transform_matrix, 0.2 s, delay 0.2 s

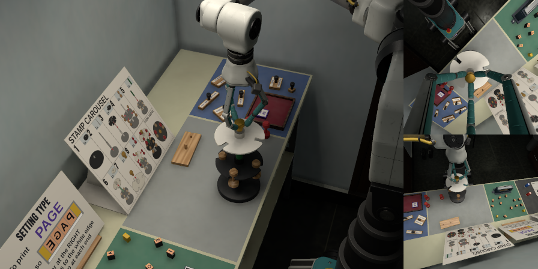R 398 -56 256, 0 0 -100, 95 30 0, 22, tips 0 -18 199, 14 8 198, -15 9 199. Base. Camera 74 830 1140, 31 -64 -70, -91 -40 -4
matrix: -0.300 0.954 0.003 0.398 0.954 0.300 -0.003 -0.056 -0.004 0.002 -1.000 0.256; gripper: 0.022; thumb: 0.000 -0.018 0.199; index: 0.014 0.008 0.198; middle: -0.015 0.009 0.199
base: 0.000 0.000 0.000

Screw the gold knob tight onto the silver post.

matrix: 0.698 0.716 0.003 0.398 0.716 -0.698 0.001 -0.055 0.002 0.002 -1.000 0.256; gripper: 0.007; thumb: 0.000 -0.009 0.197; index: 0.005 0.002 0.195; middle: -0.005 0.001 0.195
